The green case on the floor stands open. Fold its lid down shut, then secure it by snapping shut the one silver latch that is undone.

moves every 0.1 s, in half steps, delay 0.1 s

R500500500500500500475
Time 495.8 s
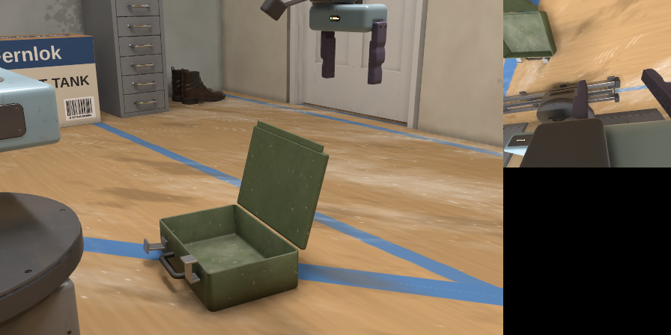C517 R529524435500600499562499421072e474413430

R499504508500496500500
R499508519501490498500
R498514533499482497500
R496518545500474496500
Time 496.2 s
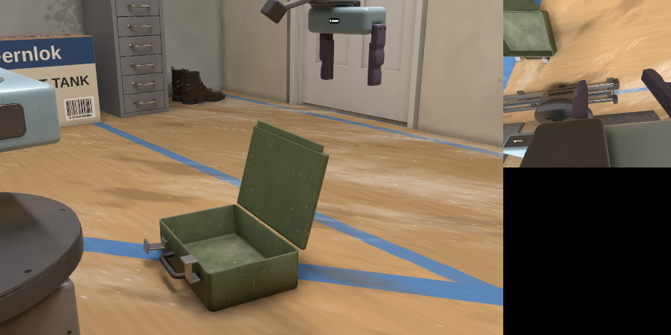C517 R529525438501600500566499424072e474413431

R493522557500470496500
R494524562498466495500
R495526564498466493500
R495526564500466494500
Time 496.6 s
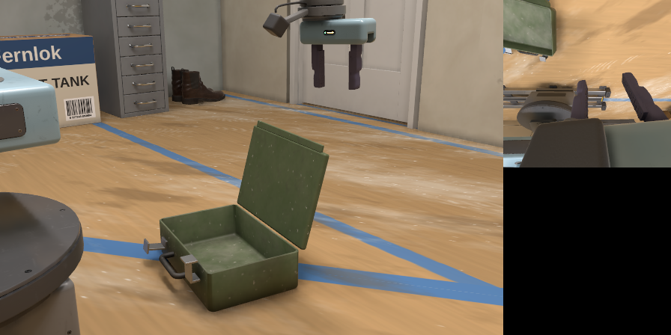C517 R528530451505600499581495442047e475415437

R496526562500464496500
R496528562498464493500
R494528562498466493500
R496528562500466496500
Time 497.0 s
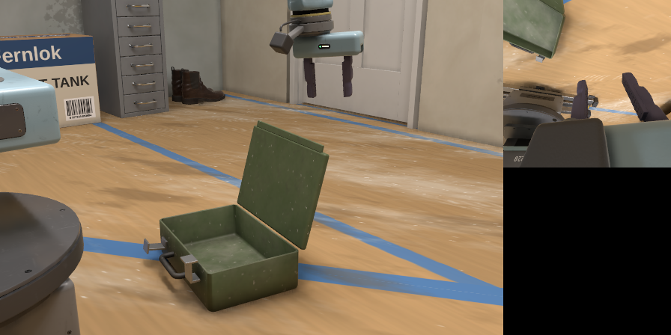C517 R527536464510600500594491466047e477419444

R496530561500466496500
R494530560500466494500
R494530560500466494500
R496532561498466493500
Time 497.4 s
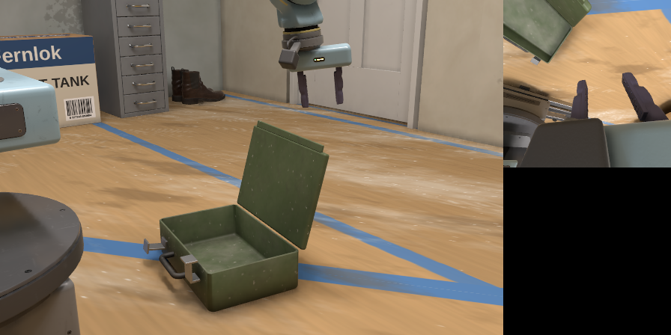C517 R526542478513599503599487491047e478425452

R496536561498466493500
R494536560500466496500
R496538556500466496500
R495542554500466494500
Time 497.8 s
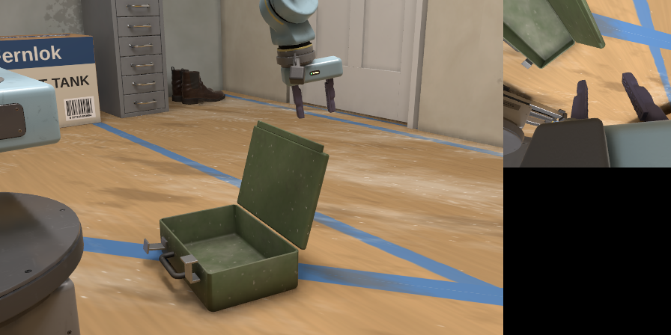C517 R525550491516599505597484517047e479432460

R495542547500468494500
R497538535500474496500
R498532527499478497500
R498524516499484497500
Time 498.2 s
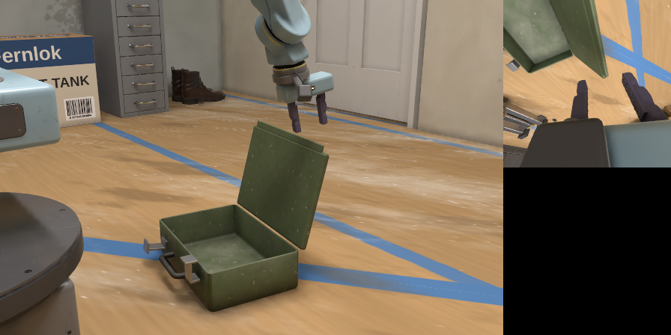C517 R524559501518598509590480539047e481440466

R499516508501490498500
R499510504
hold
hold
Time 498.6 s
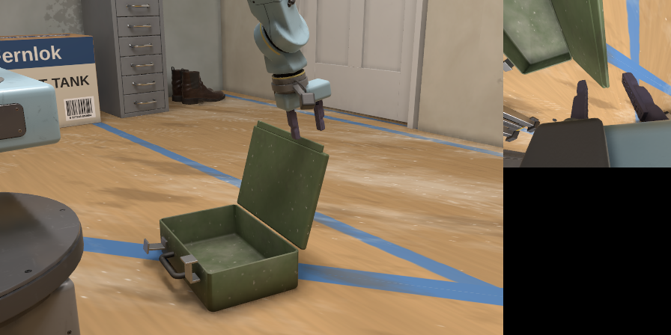C517 R524562502518598510587480545047e481444467

R502502501
R504518506500498500500
R508536512
R511554511
R511558506
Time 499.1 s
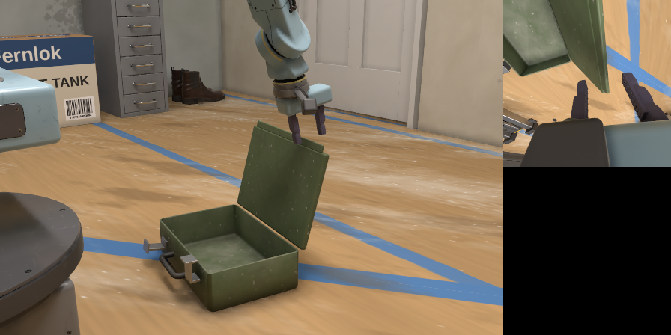C517 R525566504518598510587480545047e482448468

R498538499499500497500
R484506492500500496500
R471490485500500496500
R462490477500502496487
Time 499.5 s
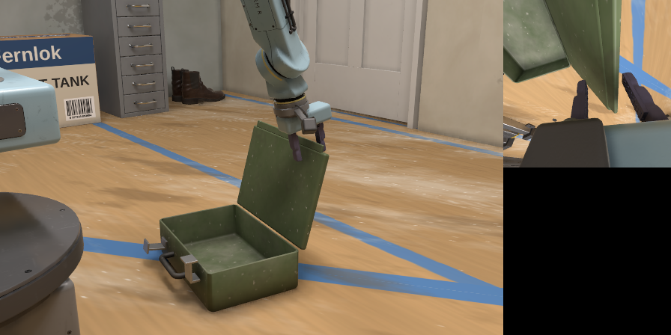C517 R524573504519598510586478546047e483454471

R448492474498502493500
R440496467499500491500
R438502466501500492500
R440506467500502494500
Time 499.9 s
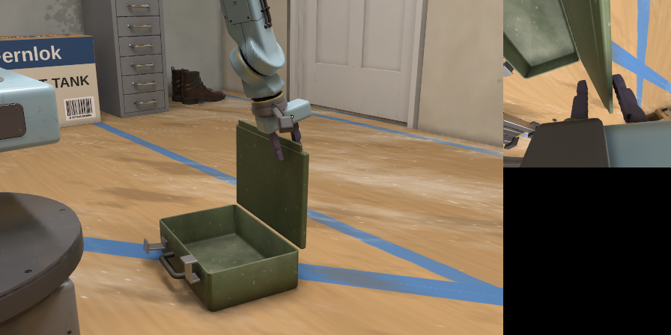C517 R514572498524597509585474545034e474447480

R437514468500502494500
R439522468500500494505
R439530468500500494500
R444534468503500493511
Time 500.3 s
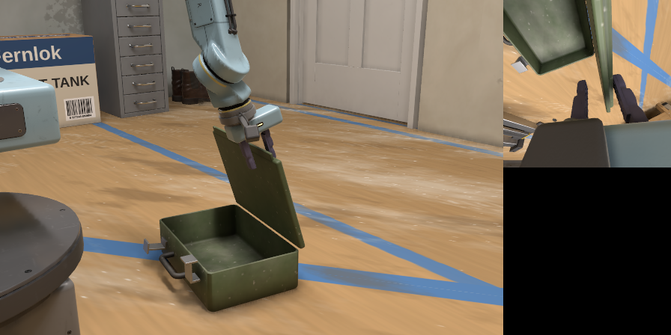C517 R501574491529595510584469544034e464448492

R446540469503500493500
R449546472504500495507e484554530
R450552475504500495500e491564522
R452558475504498495508e489572524
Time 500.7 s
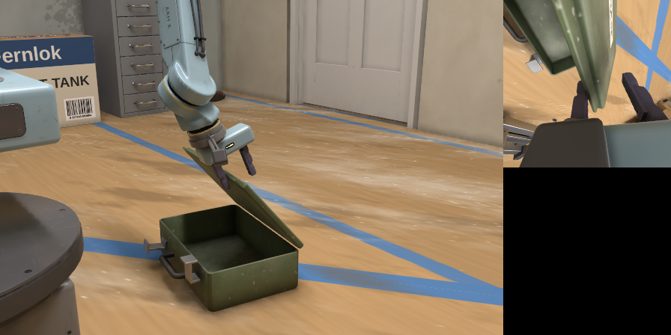C517 R489583484534593512583464543051e458458501

R455564479504498495500e491584518
R462564481506500496507e494586511
R468562483506500496500
R475558488506498496506
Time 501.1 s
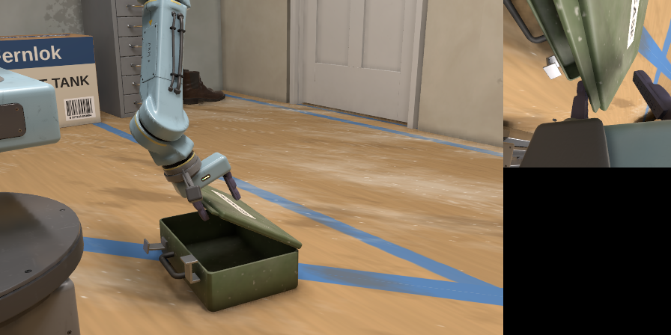C517 R479596480537591516581460542065e456475505

R482550491505498498500
R488540493
R493528497503500499500
R494520498
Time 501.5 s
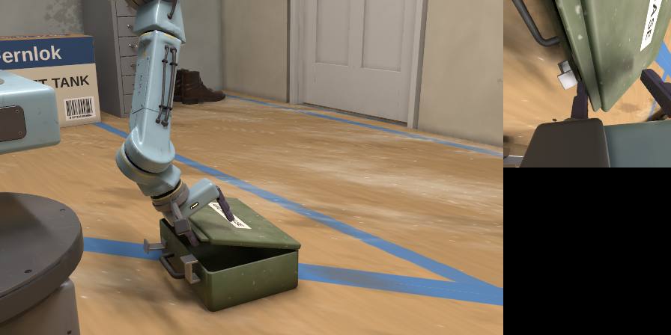C517 R475607477539590519580457542071e455489505

R498510499
R500506500
hold
hold
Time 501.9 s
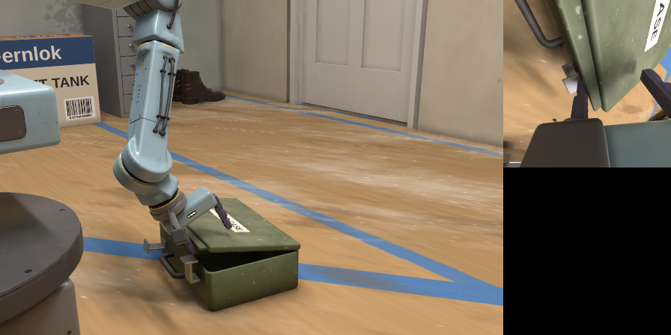C517 R474610477539590520580456541071e455492504

hold
R496502499
R491504496
R487508495
R485510494
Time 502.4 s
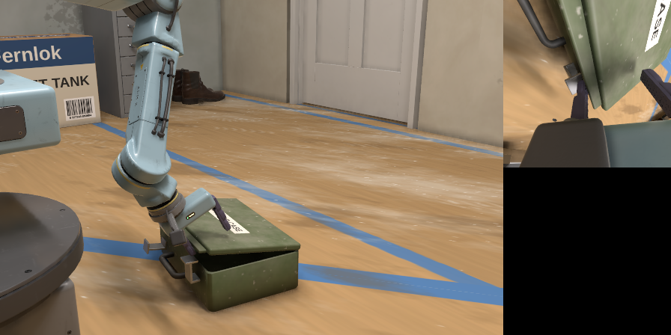C517 R473611477539590520580456541071e454493505

R486512492
R486512492
R486514492
R484514492
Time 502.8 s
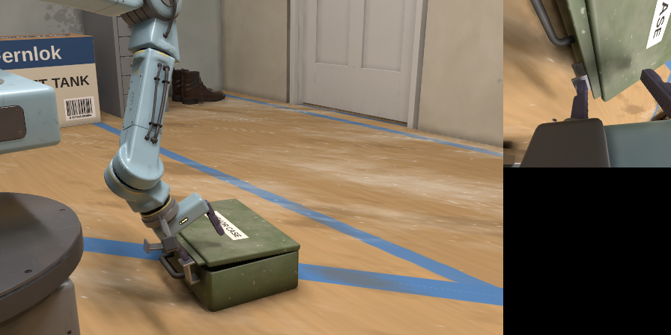C517 R470613475539590520580456541071e453496505

R473508486
R465504480
R473518486
R489532494
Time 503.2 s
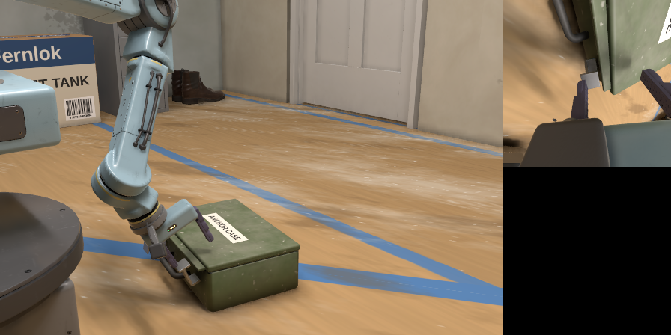C517 R464615472539590520580456541071e452500505

R509520505
R522498510
R523486513
R518484509
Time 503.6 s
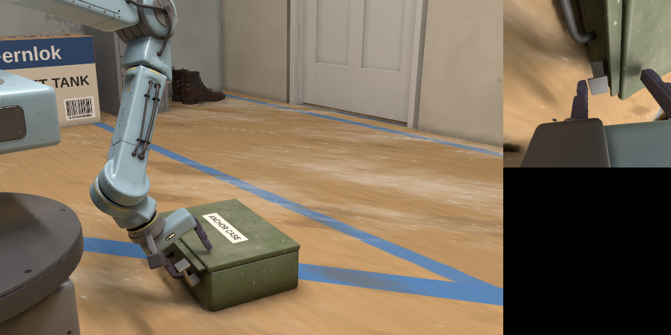C517 R465618473539590520580456541071e451503504

R514486508
R514486508
R509490505
hold
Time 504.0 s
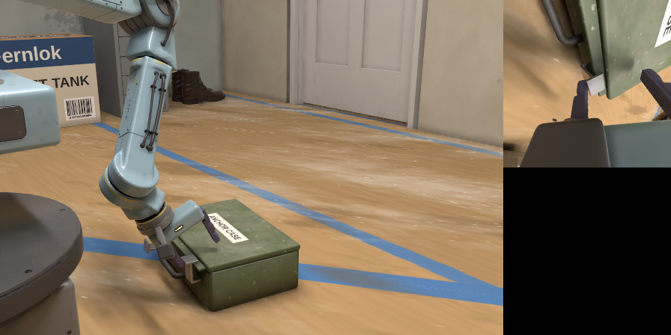C517 R468615474539590520580456541071e453499505

hold
hold
R486496508500498500460
R470494517500498500460
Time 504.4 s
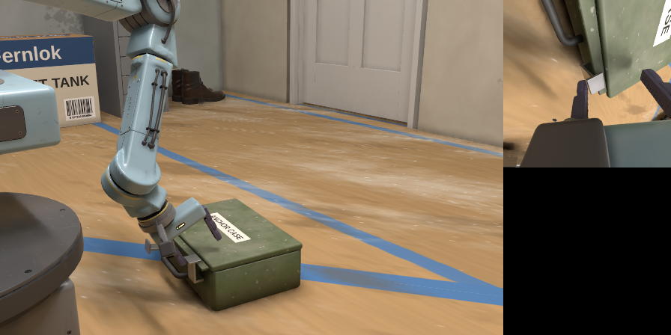C517 R469615475539590520580456541071e453498505

R457500529500500500460
R447506544500500500460
R441512559500500500460e437502530
R440520569501500498472e433502530
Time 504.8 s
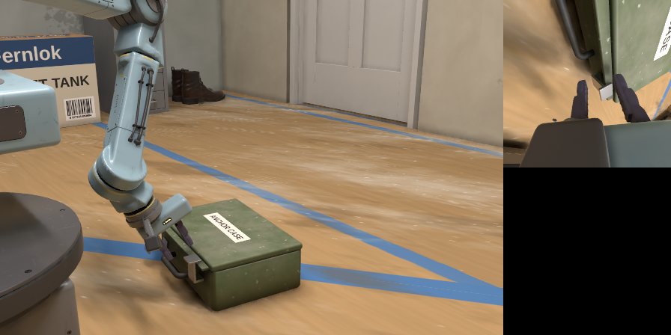C517 R460615481539590520579456542029e444498510

R444528573e427508528
R446532574500498500500
R452536571
R456544571
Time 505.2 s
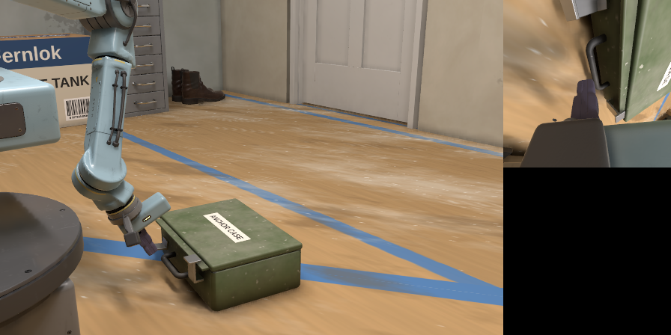C517 R448620497540589521579455542000e429499516

R465544559
R471540549
R481532533
R489522524503500499500
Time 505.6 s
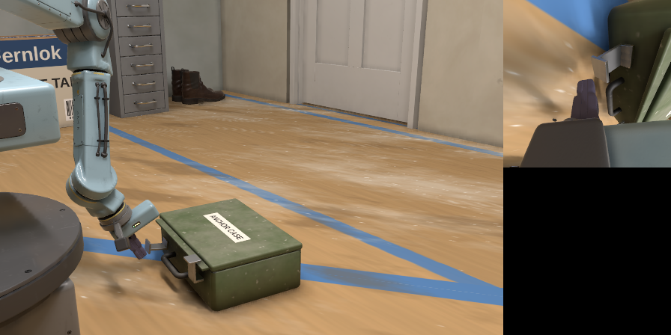C517 R440630510539589521579455543000e416505518

R496512511
R498506506
hold
hold
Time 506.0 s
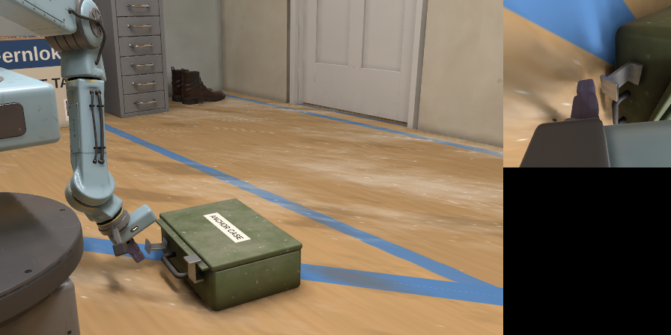C517 R438633513540589522578455542000e413508518

R500500500
hold
R502500501
R507498509
R513496516
R508488512
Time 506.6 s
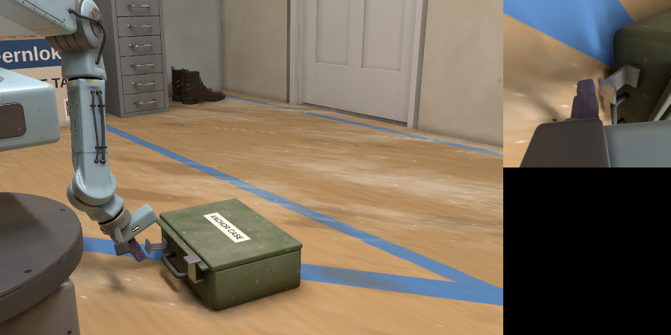C517 R439633515540589522578454542000e413508518

R499480502
R496472499
R498468499e508466507
R504466501
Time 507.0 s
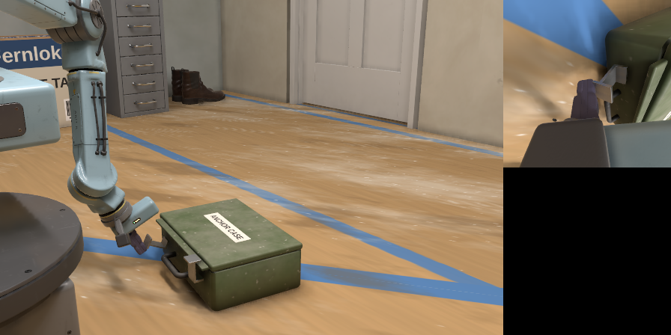C517 R439628515540589522578455542000e413504519

R507466505
R512468507
R514472508
R516478508
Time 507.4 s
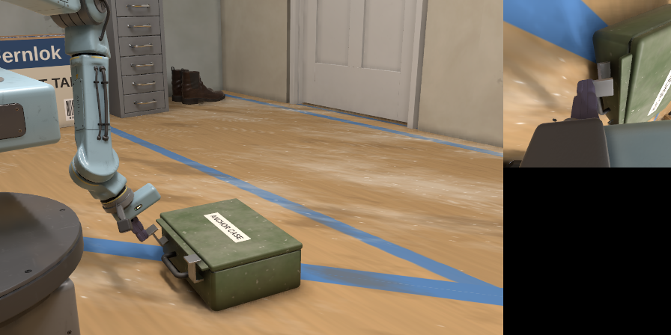C517 R441621516540589522578454542000e415496520

R518480509
R516482508
R512484507
R509488505
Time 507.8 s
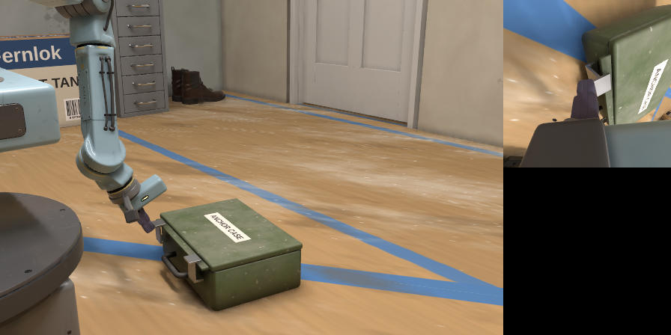C517 R444617518540589522579455542000e418492520

hold
hold
hold
R493490495497500503500
R486478492495500509500
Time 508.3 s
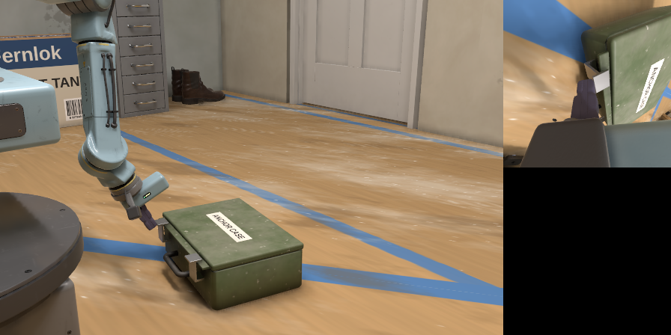C517 R445616519540589522579455542000e418490520

R484456492492500514500
R489436496490500520540
R497418501486500527540
R507408505484500530540
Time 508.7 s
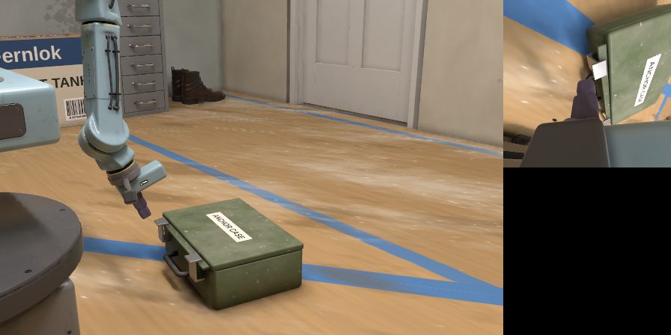C517 R442607517531594517583465544001e423478520

R514410508485500529540
R512426507487498523540
R511446506489498517533
R509466504493500512500
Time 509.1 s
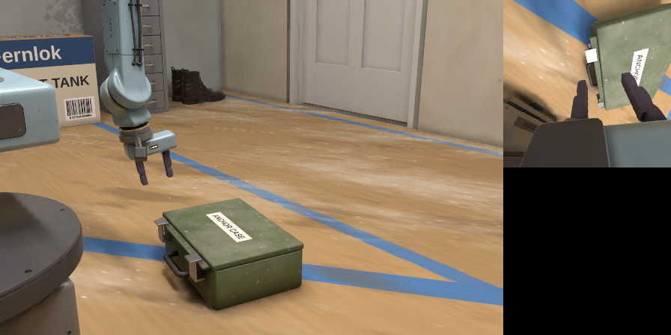C517 R445588518512599507587487547053e435456513

R505482504
hold
hold
hold
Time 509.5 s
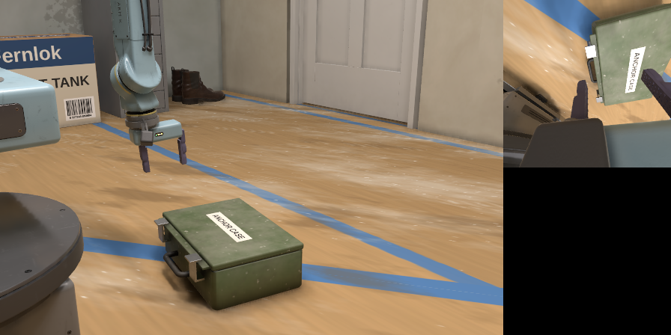C517 R446584519506600504588493548072e437452511

hold
hold
hold
hold
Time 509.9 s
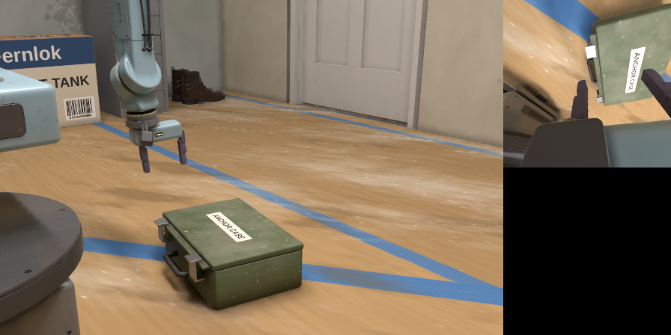C517 R446584519506600504588493547072e437452511

hold
hold
hold
hold
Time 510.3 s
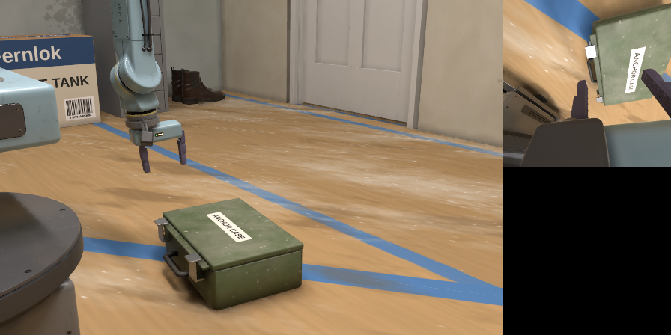C517 R446584519506600504588493547072e437452511

done
